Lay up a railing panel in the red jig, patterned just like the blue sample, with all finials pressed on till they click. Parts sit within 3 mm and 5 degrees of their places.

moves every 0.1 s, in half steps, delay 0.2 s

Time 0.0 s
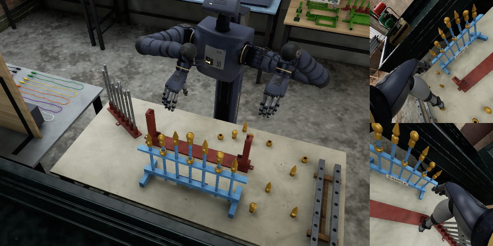C545 R486730517500600500446500416096t515488623i521606624m504606625r487607622l472604602e444704592 L577711489500600500554500584096t515512623i521394624m504394625r487393622l472396602e645715536

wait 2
Li501500500r500511501l500502501
Li502500500m501500500r500542494l502524507
Lm502500500r502564467l506554496
Li502500500r503553447l507562468
Lr502525453l504540454
Lr501504475l502513464
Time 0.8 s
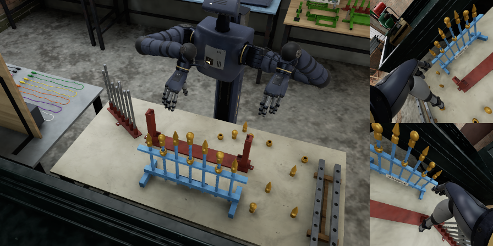C545 R486730517500600500446500416096t515488623i521606624m504606625r487607622l472604602e444704592 L577711489500600500554500584096t515512623i523395624m505394625r488435615l474421609e645715536

hold
Lr500500498
Lr500500498l501500498
Ri501500500r500489501l500498501
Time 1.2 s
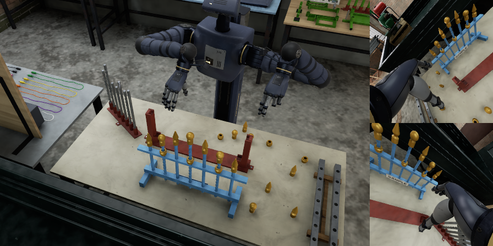C545 R486730517500600500446500416096t515488623i521606624m504606625r487607622l472604602e444704592 L577711489500600500554500584096t515512623i524395624m506394625r490460568l478461564e645715536

Ri502500500m501500500r500458494l502476507 Ll500500498
Rm502500500r502436467l506446496 Ll500500498
Rm502500500r503447447l507438468
Ri501500500r502475452l504460454 Ll500500498
hold
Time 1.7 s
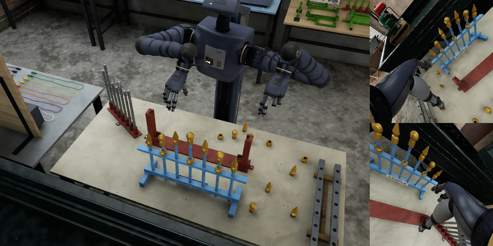C545 R486730517500600500446500416096t515488623i523605624m505606625r488565615l474579609e444704592 L577711489500600500554500584096t515512623i524395624m506394625r490460566l479461561e645715536

Rl501500485
Rr500500498l501500497
R500496500l501500498 L500496500
R500490500e500490500 L500490500e500490500
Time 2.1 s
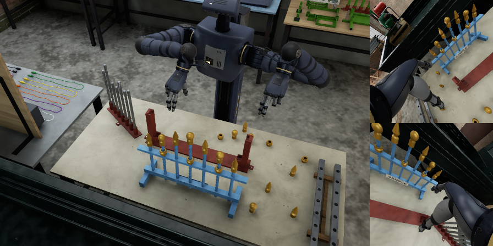C545 R486730517500600500446500416096t515488623i524605624m506606625r490540567l478539563e444704592 L577711489500600500554500584096t515512623i524395624m506394625r490460566l478461559e645715536

R500480500l500500498e500478500 L500478500e500478500
R500470502l500500498e498468500 L500468502e502468502
R500460502e498460500 L500460502e502460502
R500450502e500454500 L500452502e500454500
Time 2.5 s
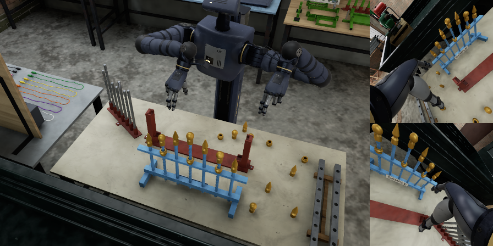C545 R486727517500600500446500416096t515488623i524605624m506606625r490540567l479539562e444702592 L577709489500600500554500584096t515512623i524395624m506394625r490460566l478461559e645712536

R500444500e502450500 L500446500e496450496
R500444500e502448500 L500444500e494450496
R500450500e500452500 L500450500e498452498
R500454500e500454500 L500454500e500454500
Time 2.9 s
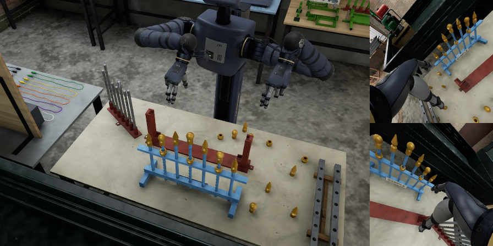C545 R486717517500600500446500416096t515488623i524605624m506606625r490540567l478539560e444692592 L577699489500600500554500584096t515512623i524395624m506394625r490460566l478461559e645703536

R500454500e500454500 L500454500e500454500
R500454500e500454500 L498454502e500454500
R500456502e500456500 L498456502e500454502
R500460502e500460500 L500460500e500458502
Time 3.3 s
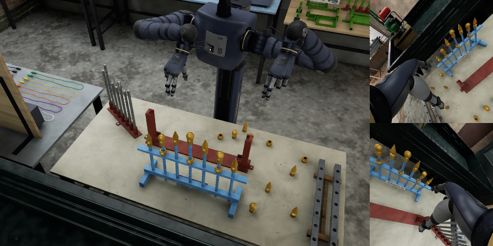C545 R486705517500600500446500416096t515488623i524605624m506606625r490540567l478539560e444679592 L577687489500600500554500584096t515512623i524395624m506394625r490460566l478461559e644690536

R498462500e500462500 L500462500e500462500
R498460500e500460500 L500460500e500462498
R500458500e500458500 L500456500e500458500
R500460500e500460500 L500460500e502458500
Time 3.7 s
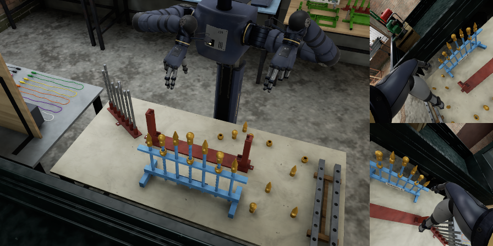C545 R486697517500600500446500416096t515488623i524605624m506606625r490540567l478539560e444673592 L577679489500600500554500584096t515512623i524395624m506394625r490460566l478461559e644683536

R500458500e500458500 L500458502e500458500
R500456502e500456500 L500456502e500458500
R500456502e500456500 L500456500e500458500
R500458500e500458500 L500458500e500458500
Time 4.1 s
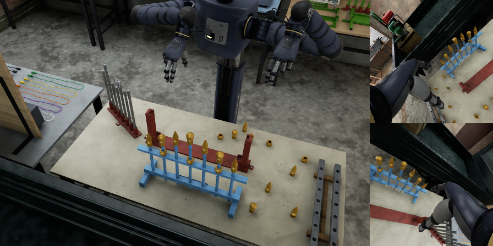C545 R486687517500600500446500416096t515488623i524605624m506606625r490540567l478539560e444661592 L577669489500600500554500584096t515512623i524395624m506394625r490460566l478461559e644672536

R500458500e500458500 L500458500e500458500
R500460500e500460500 L500460500e502458502
R500466500e498464500 L500466502e504462504
R500476500e496470500 L500476502e506470504
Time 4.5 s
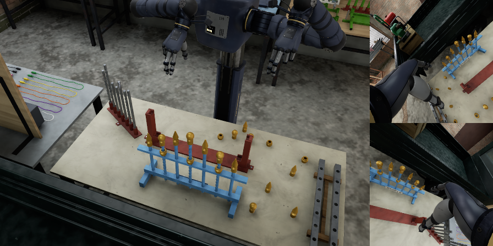C545 R486679517500600500446500416096t515488623i524605624m506606625r490540567l478539560e444654592 L577661489500600500554500584096t515512623i524395624m506394625r490460566l478461559e644665536

R500486502 L500486500e502480502
hold
R498500500
L498498500
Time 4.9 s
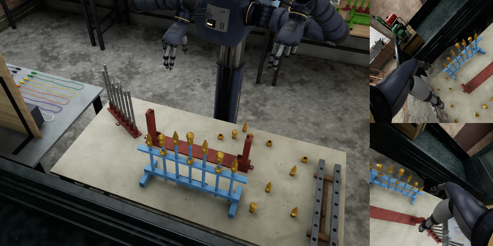C545 R486674517500600500446500416096t515488623i524605624m506606625r490540567l478539560e444648592 L577655489500600500554500584096t515512623i524395624m506394625r490460566l478461559e645659536

hold
hold
B500500499
B500500494
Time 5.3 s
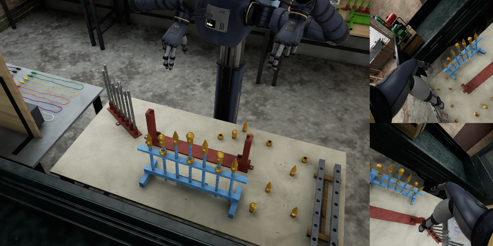C545 R486674517500600500446500416096t515488623i524605624m506606625r490540567l478539560e444648592 L577655489500600500554500584096t515512623i524395624m506394625r490460566l478461559e645659536

B500500487
B500500479
L496500500 B500500472
R496500502 B500500464
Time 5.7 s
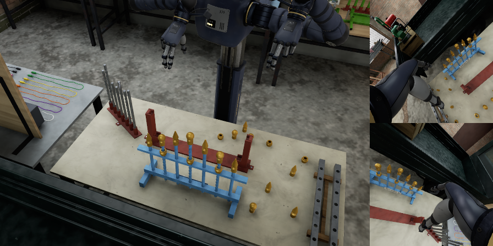C545 R485674518500600500444500417096t515488623i524605624m506606625r490540567l478539560e443648594 L575655489500600500555500583096t515512623i524395624m506394625r490460566l478461559e643659535

L496498502 B500500458
L496498502 B500500452
R498498502 B500500446
B500500440
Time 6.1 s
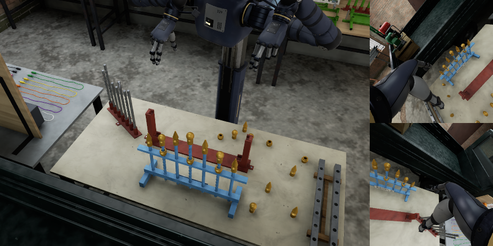C545 R472674525500600500436500423096t515488623i524605624m506606625r490540567l478539560e439648605 L559655487500600500563500577096t515512623i524395624m506394625r490460566l478461559e632659526

B500500435
R498500502 B500500431
B500500427
L498500502 B500500423
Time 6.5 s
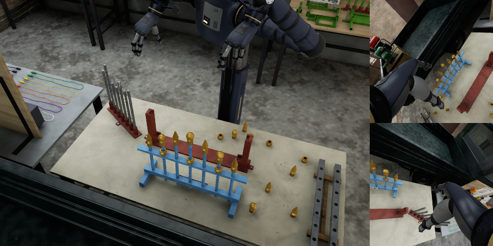C545 R453674540500600500424500435096t515488623i524605624m506606625r490540567l478539560e434648625 L532655487500600500576500565096t515512623i524395624m506394625r490460566l478461559e611659513

B500500420
B500500418
L500498502 B500500416
R500500504 B500500415
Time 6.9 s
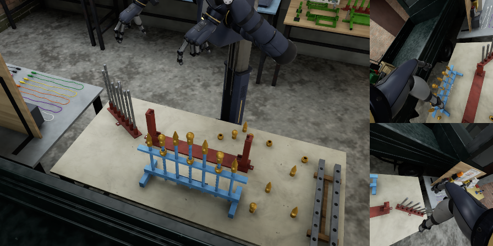C545 R433674564500600500411500454096t515488623i524605624m506606625r490540567l478539560e434648651 L498656495500600500589500546096t515512623i524395624m506394625r490460566l478461559e581659502

B500500414
R500498502 B500500414
B500500415
B500500417
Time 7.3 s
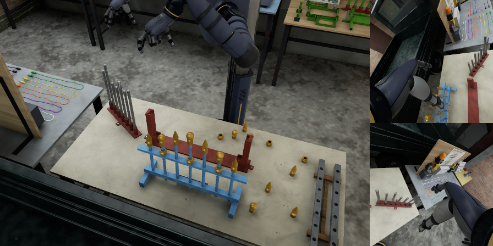C545 R418674596500600500403500478096t515488623i524605624m506606625r490540567l478539560e440648680 L463656513500600500597500522096t515512623i524395624m506394625r490460566l478461559e545659499

B500500419
B500500422
B500500425
R502500500 B500500429
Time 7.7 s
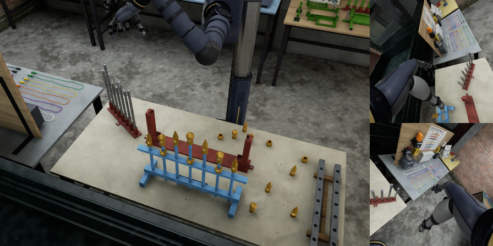C545 R412674630500600500400500502096t515488623i524605624m506606625r490540567l478539560e454648705 L435655538500600500600500498096t515512623i524395624m506394625r490460566l478461559e511659504

B500500434
B500500439
B500500444
L502500498 B500500450
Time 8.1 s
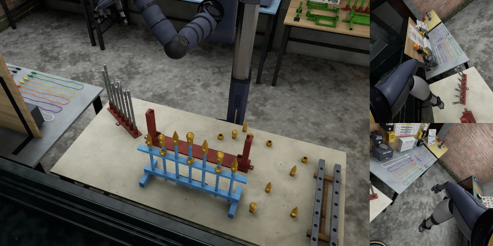C545 R413674660500600500403500524096t515488623i524605624m506606625r490540567l478539560e470648724 L416655565500600500597500476096t515512623i524395624m506394625r490460566l478461559e483659515

B500500457
R500498498 L502500498 B500500463
R500498496 B500500470
B500500477
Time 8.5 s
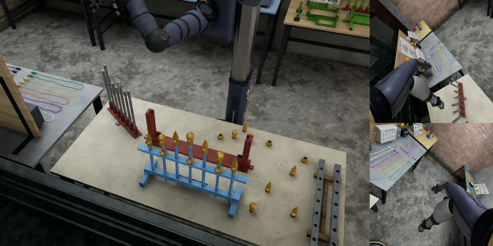C545 R417674680500600500408500538096t515488623i524605624m506606625r490540567l478539560e484648735 L406655586500600500592500462096t515512623i524395624m506394625r490460566l478461559e465659527

L502498496 B500500484
R500500498 B500500492
B497500498
L500500498 B488500500
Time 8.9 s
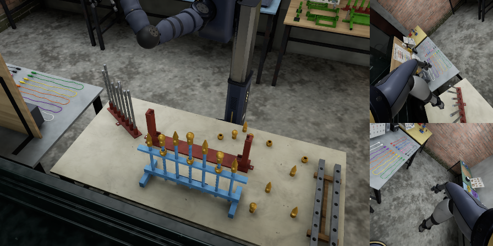C545 R421674689500600500411500545096t515488623i524605624m506606625r490540567l478539560e491648739 L403655596500600500589500455096t515512623i524395624m506394625r490460566l478461559e457659533

B475500500
B462500500
B452500500
B444500500
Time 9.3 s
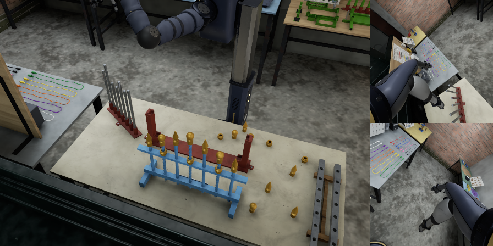C545 R424675688501600500411501545096t515488623i524605624m506606625r490540567l478539560e496648737 L405656595501600500589499455096t515512623i524395624m506394625r490460566l478461559e461659531

B438500500
B436500500
B438500499
B442500499
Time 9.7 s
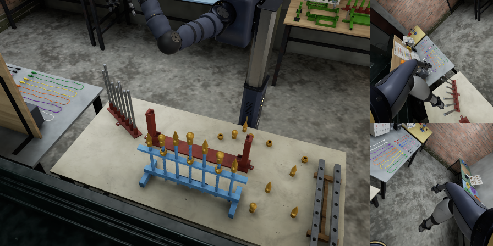C545 R446674677500600500411500545096t515488623i524605624m506606625r490540567l478539560e517648727 L428655584500600500589500455096t515512623i524395624m506394625r490460566l478461559e481659521

B448500500
B458500500
B470500500
R492504504 B483500500
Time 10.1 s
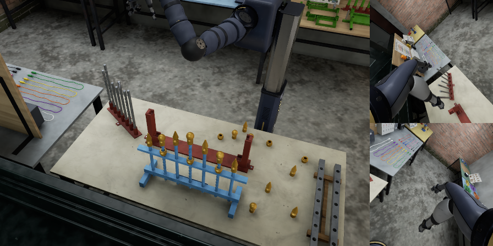C545 R469673665500600500411500545096t515488623i524605624m506606625r490540567l478539560e539648715 L450655572500600500589500455096t515512623i524395624m506394625r490460566l478461559e504659509

B494500501
B500500506
B501500514
B501500524
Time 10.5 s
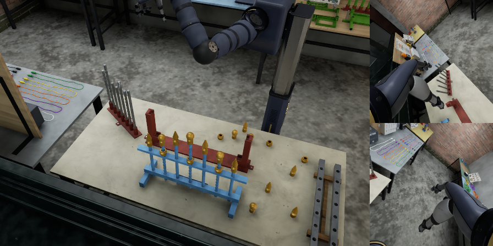C545 R477673661499600500411499545096t515488623i524605624m506606625r490540567l478539560e547648711 L459655568500600500589500455096t515512623i524395624m506394625r490460566l478461559e511659505

R506496492 L508498492 B500500532
B500500539
B500500545
B500500552
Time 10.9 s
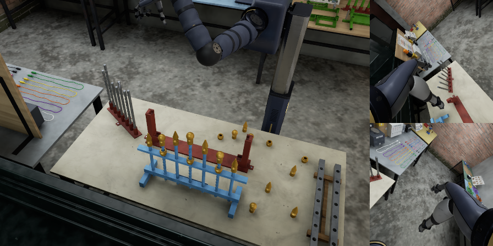C545 R473674654500600500408500540096t515488623i524605624m506606625r490540567l478539560e540648708 L460655560500600500592500460096t515512623i524395624m506394625r490460566l478461559e518659500

B500500558
R500500500 L500500500 B500500564
B500500569
B500500574
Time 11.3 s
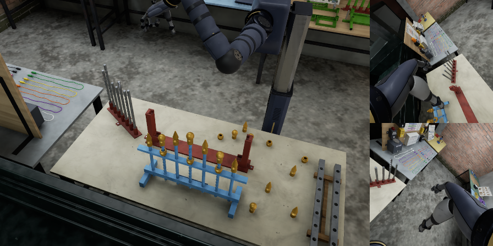C545 R468674633500600500403500526096t515488623i524605624m506606625r490540567l478539560e527648697 L470655538500600500597500475096t515512623i524395624m506394625r490460566l478461559e536659488

L504498498 B500500578
B500500580
R500500500 B500500582
L502500502 B500500584
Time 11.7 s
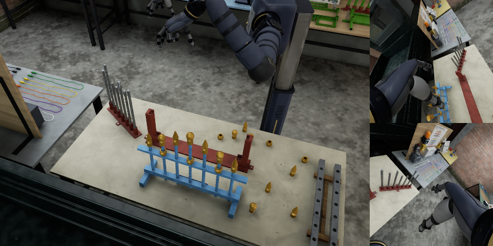C545 R467674603500600500400500504096t515488623i524605624m506606625r490540567l478539560e510648678 L489655510500600500600500496096t515512623i524395624m506394625r490460566l478461559e564659476

B500500585
B500500584
B500500583
B500500582
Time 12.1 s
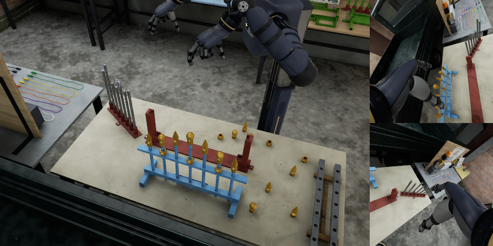C545 R473674569500600500402500479096t515488623i524605624m506606625r490540567l478539560e496648652 L517655485500600500598500521096t515512623i524395624m506394625r490460566l478461559e599659471

B500500580
L500498502 B500500576
B500500571
B500500567
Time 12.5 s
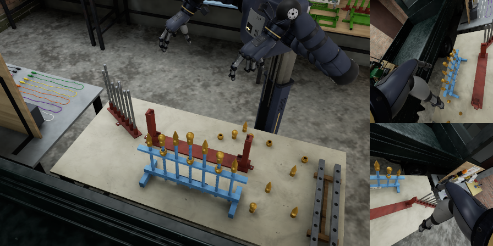C545 R487674538500600500410500456096t515488623i524605624m506606625r490540567l478539560e490648625 L551656468500600500590500544096t515512623i524395624m506394625r490460566l478461559e633659474

B500500562
R498500504 L498500502 B500500556
B500500548
L496498502 B500500541
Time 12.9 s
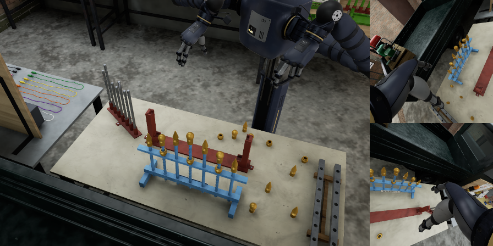C545 R504674516500600500421500439096t515488623i524605624m506606625r490540567l478539560e489648601 L581655460500600500579500561096t515512623i524395624m506394625r490460566l478461559e660659482

L496498502 B500500535
B500500527
B500500519
R496500502 L498500502 B500500511
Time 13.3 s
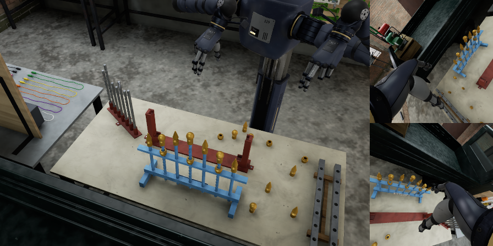C545 R518674503500600500430500428096t515488623i524605624m506606625r490540567l478539560e492648585 L602655458500600500570500572096t515512623i524395624m506394625r490460566l478461559e679659492

L496500502
hold
hold
hold
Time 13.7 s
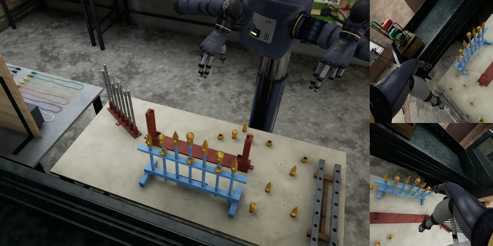C545 R521674501500600500432500426096t515488623i524605624m506606625r490540567l478539560e492648583 L606655458500600500568500574096t515512623i524395624m506394625r490460566l478461559e681659493

hold
R472498513t500502501i500496501m500498500e483486525 L510516492500490500500t500498501i500504501m500502500
R441498526t500510501i500486501m500489500e466482549 L515536479500478500500t500490501i500514501m500511500
R415504537t500511501i500486501m500488500 L515554463500468500500t500489501i500514501m500512500
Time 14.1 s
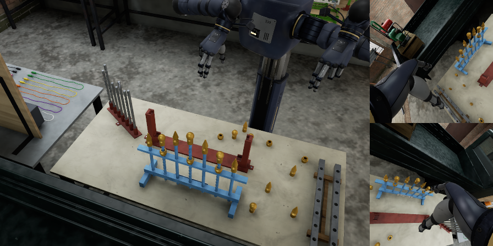C545 R521674501500600500432500427096t515488623i524605624m506606625r490540567l478539560e492648583 L606655458500600500568500574096t515512623i524395624m506394625r490460566l478461559e681659493

R403514541t500514501i500489500m500488500 L510564450500464500500t500486501i500512500m500512500
R397522542t500512500i500490500m500488500 L504574434500462500500t500488500i500510500m500512500
R397524540t500513500i500489500m500488500 L497580424500464500500t500487500i500511500m500512500
R399524537t500512500i500489500m500488500 L495580420498466500500t500488500i500511500m500512500
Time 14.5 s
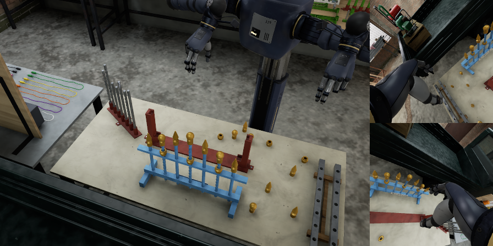C545 R505675508500600500432500427078t515499624i524591626m506595625r490540567l478539560e483648595 L609666451500600501551500586078t515501624i524409626m506406625r490460566l478461559e684662495

R399522537t500512500i500490500m500488500 L495580422498466500500t500488500i500510500m500512500
R399520541i500495500m500495500 L498584428498466500500i500505500m500505500
R397516544t500502500i500496500m500495500 L502590436498466500500t500498500i500503500m500505500
R399514543t500502500m500497500 L510596446498464500500t500498500
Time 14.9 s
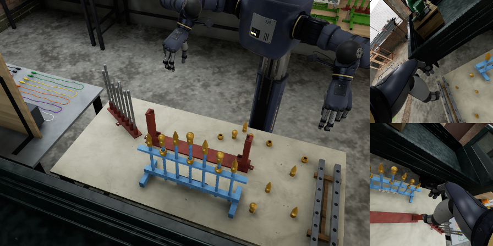C545 R483680517500600500432500426050t515514625i524578626m506580625r490540567l478539560e475653609 L608683434500600501527499596050t515486625i524422626m506420625r490460566l478461559e681665493

R401514543t500507499i500494499m500495499r500500499l501500499 L516600453500462500500t500494499i500505499m500505499r500499499e486510490
R401516543t500502500i500499500m500499500 L521602461500462500500t500498500i500501500m500501500r500499500e486510490
R405522543i500501500 L525604469498462500500e486512490
R425526535 L531606479498460500500r500500501e488516492
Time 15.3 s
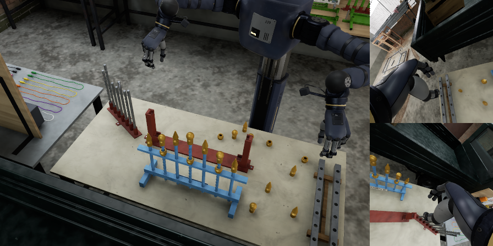C545 R462684526500600500432500426039t515519624i524574626m506574625r490540566l478539560e471658622 L610703422500600501500499600040t515481624i524426625m506425625r490460566l478461559e678667490

R447522524 L534604485500460500500
R472514513 L538604491500462500500
L542604495500462500500
L544604499500462500500
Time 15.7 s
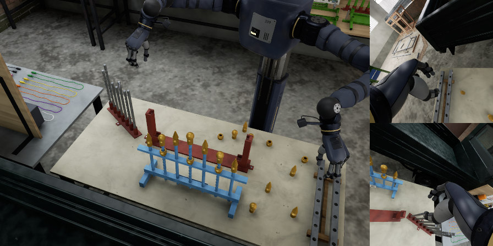C545 R445688534500600500432500426039t515520625i524574626m506574625r490540566l479539559e469661630 L616726417500600500472499596039t515480625i524426626m506425625r490460566l478461559e675670488

L546602502498462500500
R500500500 L548600506498462498500
L550598510500462498500e480522493
L555594514500462500500e480522493
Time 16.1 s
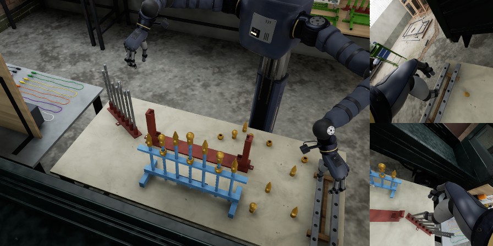C545 R444689534500600500432500426039t515520625i524574626m506574625r490540566l479539559e469662630 L625748416499600500446500584040t515481625i524426626m506425625r490460566l478461559e671676487

L557592518500462500500
L561590524500464500500
L565586528500464500500
L565586530500464500500
